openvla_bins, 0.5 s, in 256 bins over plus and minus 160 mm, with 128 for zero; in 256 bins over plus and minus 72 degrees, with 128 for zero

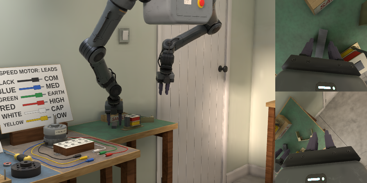R 150 3 2317, -7 88 46, 98 -3 20, 26. L -126 168 2186, 0 88 48, 100 0 -1, 50. Base. Camera 507, 0 -99 -14

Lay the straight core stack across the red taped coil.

128 128 128 128 128 128 71 128 132 130 128 128 128 0 128 128 128
